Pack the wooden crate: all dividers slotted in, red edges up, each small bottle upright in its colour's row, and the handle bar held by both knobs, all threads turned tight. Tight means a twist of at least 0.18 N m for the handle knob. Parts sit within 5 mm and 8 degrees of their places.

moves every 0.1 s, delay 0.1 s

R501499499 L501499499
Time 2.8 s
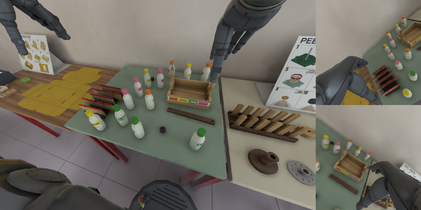C548 R540539316500600500535500594096t515488623i521606624m504606625r487607622l472604602e601508257 L426525332500600500465500406096t515512623i521394624m504394625r487393622l472396602e378532273

hold
Li501500500r500511501l500502501
Li502500500m501500500r500542494l502524507
Li502500500m502500500r502563467l506554496
Lr503548448l507560467
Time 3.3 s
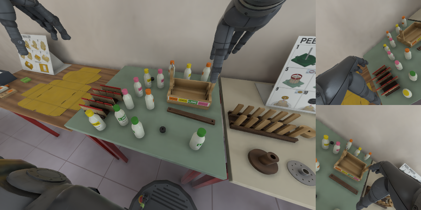C548 R540539316500600500535500594096t515488623i521606624m504606625r487607622l472604602e601508257 L426525332500600500465500406096t515512623i523395624m505394625r488440612l475426609e378532273

Ll504536455
Ll501509467
Ll500499488
Lr500500495l501499495
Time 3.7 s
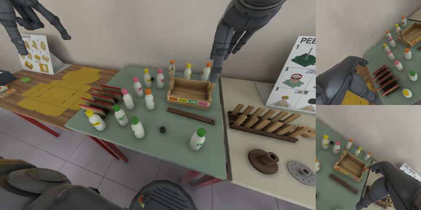C548 R540539316500600500535500594096t515488623i521606624m504606625r487607622l472604602e601508257 L426525332500600500465500406096t515512623i523394624m506394625r490460570l478462563e378532273

Ll501499496
Ri501500500r500489501l500498501 Lr500500498
Ri502500500m501500500r500458494l502476507 Lr500500499l500500499
Rm502500500r502437467l506446496
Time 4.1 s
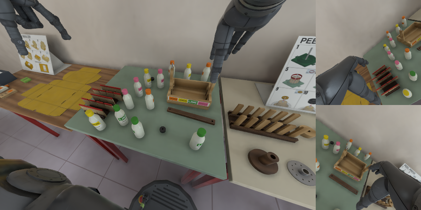C548 R540539316500600500535500594096t515488623i522605624m504606625r487598623l472602604e601508257 L426525332500600500465500406096t515512623i523394624m506394625r490460566l479461559e378532273

Rm502500500r503452448l507440467
Ri501500500l504464455
Rl501491467
Rl500501488
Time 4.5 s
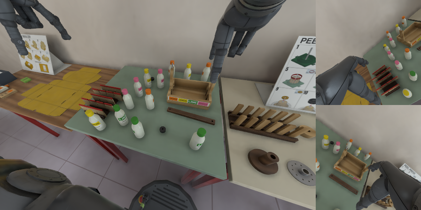C548 R540539316500600500535500594096t515488623i524605624m506606625r490540571l478538565e601508257 L426525332500600500465500406096t515512623i523394624m506394625r490460566l479461559e378532273

Rr500501495l501501495
R500496498l501501496 L501495498
R500488497501500500500r500500498e499497503 L500487497501500500500e498486491
R500478497r500500499l500500499e498491503 L500478496e497472484
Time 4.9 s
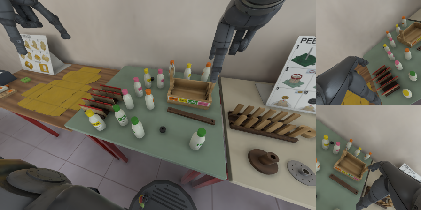C548 R540539316500600500535500594096t515488623i524605624m506606625r490540566l479539560e601508257 L427524332500600500465500406096t515512623i523394624m506394625r490460566l479461559e378531272

R500471497e496485502 L500472496e497463482
R501471497e495483501 L501471497e499462484
R501475500e496482500 L501474500e500465487
R501480501e497483499 L501478501e499470489
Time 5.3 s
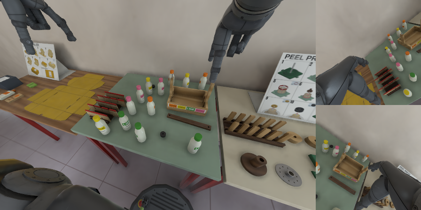C546 R542538321500600501535499594096t515488623i524605624m506606625r490540566l479539559e602514263 L429524337500600501465501406096t515512623i523394624m506394625r490460566l479461559e380529273

R501482502e497485500 L501481502e499472491
R502485501e498486501 L502485502e498475492
R502493501499500500500 L502492501500500500500e498484495
L502498500
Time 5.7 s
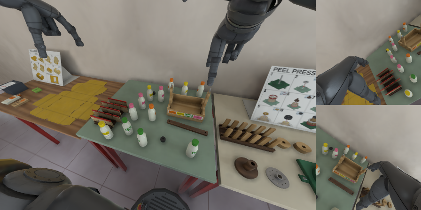C544 R544541326500600500535500594096t515488623i524605624m506606625r490540566l479539559e603517267 L430527342500600500465500406096t515512623i523394624m506394625r490460566l479461559e381527273

hold
R501499500
hold
L501498499
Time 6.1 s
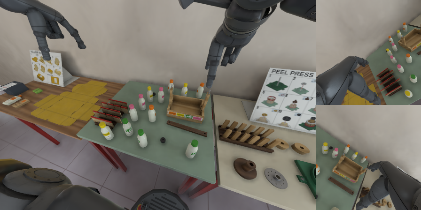C544 R544543326500600499535500594096t515488623i524605624m506606625r490540566l479539559e603517267 L431528343500600500465500406096t515512623i523394624m506394625r490460566l479461559e381526272

B499504491
B496512475
B494521457
B492528444
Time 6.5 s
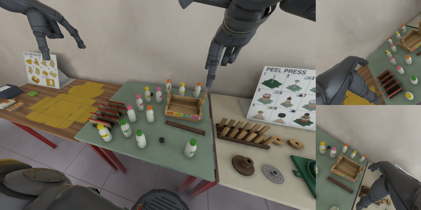C543 R544543326500600500535500594096t515488623i524605624m506606625r490540566l479539559e601517268 L430528343500600500465500406096t515512623i523394624m506394625r490460566l479461559e380526273

B491531437
B491532436
B492529441
B494523453
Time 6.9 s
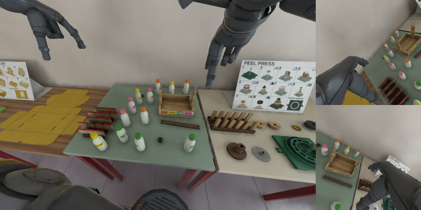C543 R544542326500600500535500594096t515488623i524605624m506606625r490540566l479539559e604517270 L430528343500600500465500406096t515512623i523394624m506394625r490460566l479461559e382526270

B496514470
hold
hold
hold
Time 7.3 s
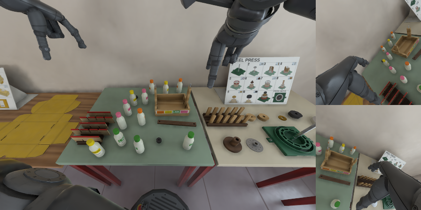C544 R545542326500600500535500594096t515488623i524605624m506606625r490540566l479539559e605517267 L431528342500600500465500406096t515512623i523394624m506394625r490460566l479461559e382525272

hold
hold
hold
hold
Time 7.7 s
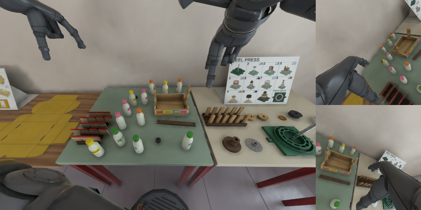C544 R544543326500600500535500594096t515488623i524605624m506606625r490540566l479539559e603517268 L430528343500600500465500406096t515512623i523394624m506394625r490460566l479461559e381526273

hold
hold
hold
hold
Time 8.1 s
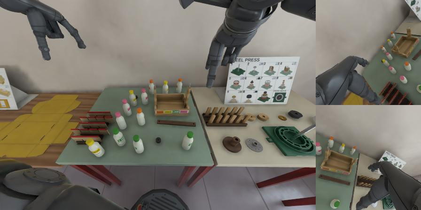C544 R544543326500600500535500594096t515488623i524605624m506606625r490540566l479539559e603517267 L431528343500600500465500406096t515512623i523394624m506394625r490460566l479461559e381526273

L499501500
L497505502
L493513505500499499500e495513501
L490522508499499498500e493520502
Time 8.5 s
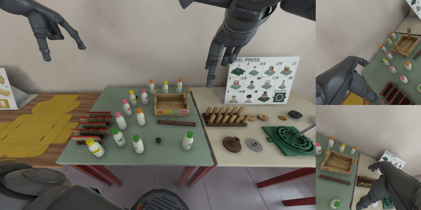C544 R544543326500600500535500594096t515488623i524605624m506606625r490540566l479539559e603517268 L430530343500600500465500406096t515512623i523394624m506394625r490460566l479461559e381527273

L489531511499500498500e492528505
L493538514499502498500e493534509
L500544516499504499500e495538513
L508546517499505499500e498539516
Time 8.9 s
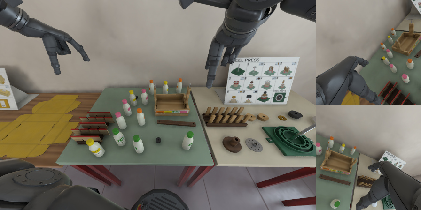C544 R544543326500600500535500594096t515488623i524605624m506606625r490540566l479539559e603517268 L426544348504600499464500407096t515512623i523394624m506394625r490460566l479461559e378538275

L517545517499507500500e501537519
L526542516500509501500e506535524
Re499499500 L532536514501510502500e509531525
L534529511502511502500e510525523
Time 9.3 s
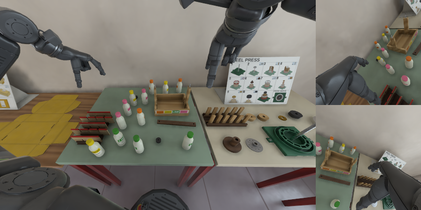C544 R544543326500600500535500594096t515488623i524605624m506606625r490540566l479539559e603517267 L435564356503600497452499412096t515512623i523394624m506394625r490460566l479461559e379557285

L532521508502510502500e510517520
L527516505502508502500e509511516
L518508502502505501500e505506508
L509503500e502502503
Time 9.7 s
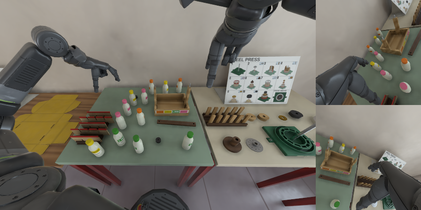C544 R544542326500600499535500594096t515488623i524605624m506606625r490540566l479539559e603517267 L445571359500600500442500418096t515512623i523394624m506394625r490460566l479461559e383562292

hold
L500499499500500500500
L500498499
hold
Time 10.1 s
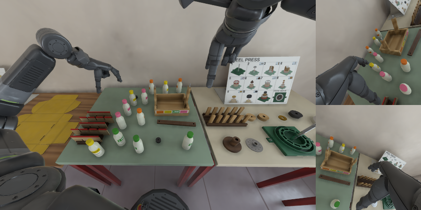C544 R544542326500600500535500594096t515488623i524605624m506606625r490540566l479539559e603517267 L446572359500600500442500419096t515512623i523394624m506394625r490460566l479461559e383562292

hold
hold
L502497498
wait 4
R499500498500500502500
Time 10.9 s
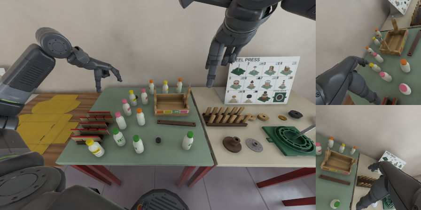C544 R544542326500600500535500594096t515488623i524605624m506606625r490540566l479539559e603517267 L446571359500600500442500419096t515512623i523394624m506394625r490460566l479461559e384562293

R496502497499500505500e501500499
R492503496498501508500e502499498
R488504495498501512500e503499497
R484504492497502515500e504499496
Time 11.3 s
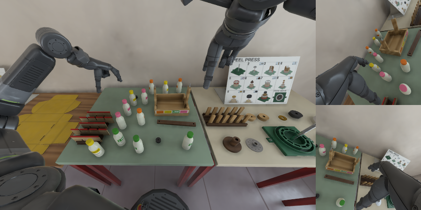C544 R540544325489599497536506593096t515488623i524605624m506606625r490540566l479539559e604517266 L446571359500600500442500418096t515512623i523394624m506394625r490460566l479461559e384562293

R481504490495503518500e505499495
R478503488493504522500e506499494
R475501487492505526500e508500493
R473498485490507529500e509501492
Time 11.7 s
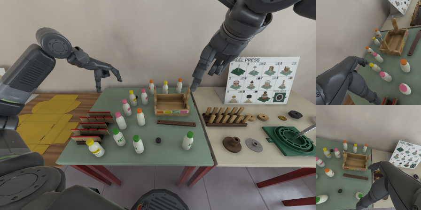C544 R531546321465593491536522591096t515488623i524605624m506606625r490540566l479539559e606517265 L446571359500600500442500419096t515512623i523394624m506394625r490460566l479461559e384562293

R471493483487510532500e509500491
R470488482484512535500e510500490
R470481482481515538500e511499488
R473474484477517540500e511500488
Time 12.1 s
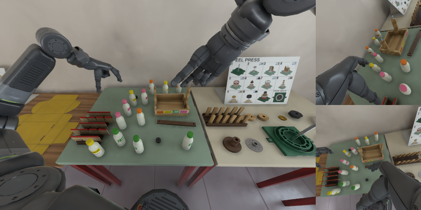C544 R515540313420558484529560574096t515488623i524605624m506606625r490540566l479539559e611517260 L446571359500600500442500419096t515512623i523394624m506394625r490460566l479461559e383562293

R478467488474519541500e511500487
R483461494470522543500e512502487
R490457500466524545500e512502486
R498455507462525546500e512503486
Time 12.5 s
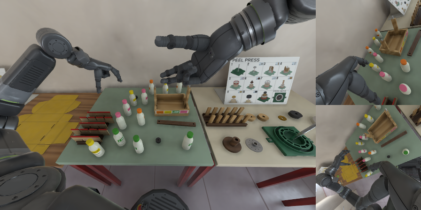C544 R507525311400506497504590542096t515488623i524605624m506606625r490540566l479539559e614517255 L446571359500600500442500419096t515512623i523394624m506394625r490460566l479461559e383562293

R508455514459526547500e511502486
R517461521455526547500e510502486
R526468527452526548500e510502486
R534478531451526549500e509502487
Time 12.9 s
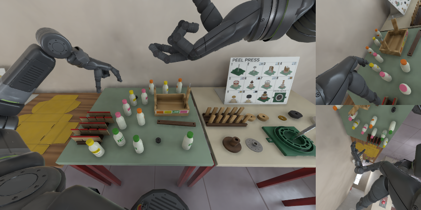C544 R511506320422457546449586494096t515488623i524605624m506606625r490540566l479539559e619517249 L446571359500600500442500419096t515512623i523394624m506394625r490460566l479461559e383562293

R541490534450526549500
R545505533449526549500
R548518530449527549500
R549529524451528548500 L501499499
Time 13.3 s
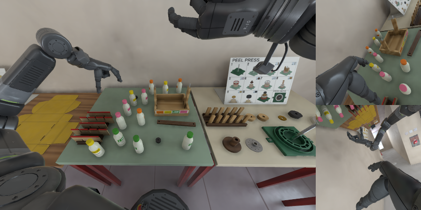C544 R533507338484481597401509486096t515488623i524605624m506606625r490540566l479539559e623518243 L446572359500600500442500419096t515512623i523394624m506394625r490460566l479461559e383562293

R549539516453528547500e504499489
R547547508456530546500e504499490
R544550499460531542500e503498490
R541552492462532538500e503498491
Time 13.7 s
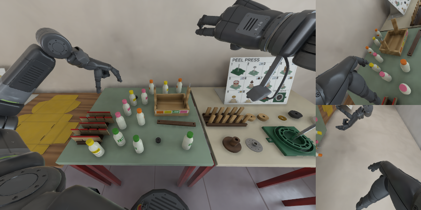C544 R553528342516545588420454539096t515488623i524605624m506606625r490540566l479539559e625518239 L446571359500600500442500419096t515512623i523394624m506394625r490460566l479461559e383562293

R537553485465532535500e502498492
R533551478468532532500e501498493
R529547473472532527500e502499493
R525543470474530523500e501498494
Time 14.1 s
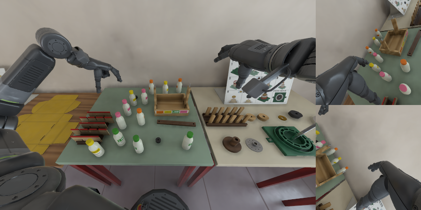C544 R567551332516586548472458586096t515488623i524605624m506606625r490540566l479539559e626518236 L446571359500600500442500419096t515512623i523394624m506394625r490460566l479461559e383562293

R521537469477528518500
R518531469480526515500
R515526470482523512500
R512521474485520509500
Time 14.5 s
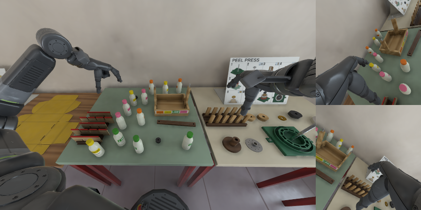C543 R574566319506599516515484598096t515488623i524605624m506606625r490540566l479539559e627518233 L446572359500600500442500419096t515512623i523394624m506394625r490460566l479461559e383562293

R509516478488516506500
R507512482491512504500
R505507487494508503500
R503503493496505501500e498496499
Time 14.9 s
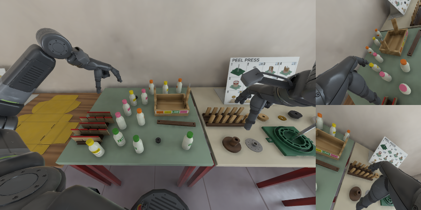C543 R577571311500600502534498594096t515488623i524605624m506606625r490540566l479539559e627519233 L446572359500600500442500419096t515512623i523394624m506394625r490460566l479461559e383562293

Re498496500
R500499500500500500500
hold
R501500499
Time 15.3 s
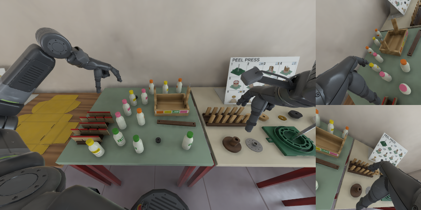C544 R577571310500600500535500594096t515488623i524605624m506606625r490540566l479539559e627518233 L446571359500600500442500418096t515512623i523394624m506394625r490460566l479461559e383562293

L499499498500499500500t500497501i500506501m500503500
L492500492500496500500t500491501i500512501m500509500
L484501485500493500500t500488501i500514500m500512500
L474504477500488500500t500489500i501512500m500512500e478452444
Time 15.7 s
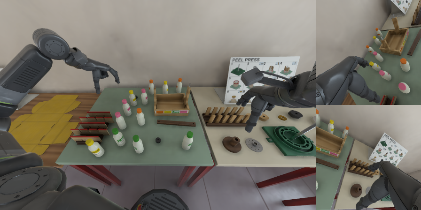C544 R577572310500600500535500594096t515488623i524605624m506606625r490540566l479539559e627518232 L442572356500600500446500416083t515503624i523407625m506403625r490460566l479461559e379557285

L468508472500485500500t500489500i501512500m500512500e482446432
L463510468500483500500t500487500i500513500m500512500e490451429
L463511467500483500500t500487500i500512500m500512500
L462512467500482500500t500489500i500512500m500512500
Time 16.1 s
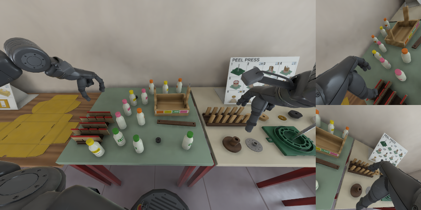C543 R577571310500600500535500594096t515488623i524605624m506606625r490540566l479539559e627518233 L428576344500600500467500406052t515488624i524423625m506418625r490460566l479461559e375537258

L462512468500482500500t500490500i500512500m500512500
L462516469500482500500t500490500i500511500m500512500
L466522472499484500500t500490500i500505500m501511500
L475533479499488501500t500490500i500503500m501505500
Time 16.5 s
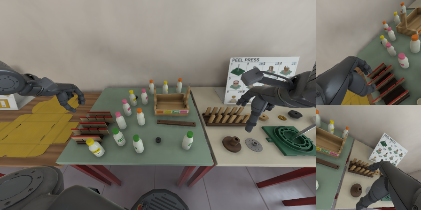C543 R577571310500600500535500594096t515488623i524605624m506606625r490540566l479539559e627518233 L412584331501600500492500400025t515475625i524436625m506434626r490460566l479461559e378530235

L484542487499492501500t500496500m500504500
L492549494m500501500e498505500
L498549499t500496499i499503499m500504499
L502541500t500498500i500501500m500501500e495506513
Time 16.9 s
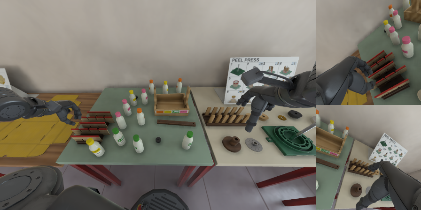C543 R577571310500600500535500594096t515488623i524605624m506606625r490540566l479539559e627518233 L407603327500600500499500400017t515470624i524438625m507437625r490460566l479461559e378531234

L502529500t500497499i500501499m500502499e496503511
L501515500t499500500i500499500m500499500e498502506
Le499502503
Lt500501501
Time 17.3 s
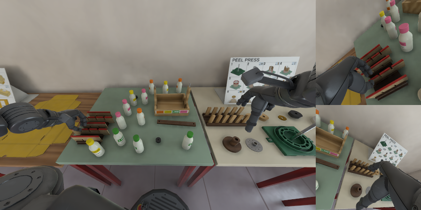C543 R577571310500600500535500594096t515488623i524605624m506606625r490540566l479539559e627518233 L408611327500600499499499400015t515468624i523438625m507438625r490460566l479461559e377532237

hold
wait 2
L501499502
L501499503
hold
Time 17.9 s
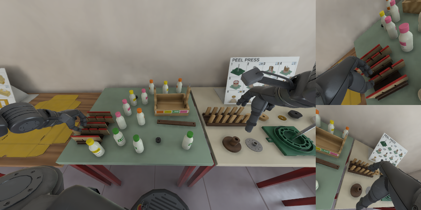C543 R577571310500600500535500594096t515488623i524605624m506606625r490540566l479539559e627518233 L408611327500600500499500400016t515469625i523438625m507438625r490460566l479461559e377532237

hold
hold
L501506500
L502513500t500496499i500501500m500502500
